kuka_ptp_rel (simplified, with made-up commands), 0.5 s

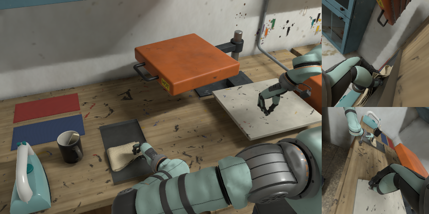R joints 121 53 -116 125 -112 33 -139, 386 -44 178, -6 -9 -99, 57 82 -11, 0, tips 11 37 103, 19 41 105, 3 43 105. L joints 24 66 -60 108 119 90 -94, 485 399 24, 61 35 -71, -65 -29 -70, 3, tips 12 -29 106, 18 -45 106, 4 -46 106. Torso joints 298. Camera -271 556 832, 75 -24 -61, -32 -95 -1

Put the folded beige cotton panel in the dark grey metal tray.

R: PTP_REL {A1 0.00, A2 -0.01, A3 -0.01, A4 -0.04, A5 0.06, A6 -0.02, A7 -0.05}
R: SET_thumb({thumb_x 0.1, thumb_y 0.2, thumb_z 0.9})
L: PTP_REL {A1 -0.31, A2 -0.57, A3 -0.09, A4 0.76, A5 -0.93, A6 1.32, A7 -1.08}
L: GRIP(0.0)
L: SET_thumb({thumb_x 0.1, thumb_y 1.9, thumb_z 0.6})
L: SET_index({index_x 0.7, index_y -1.9, index_z 1.0})
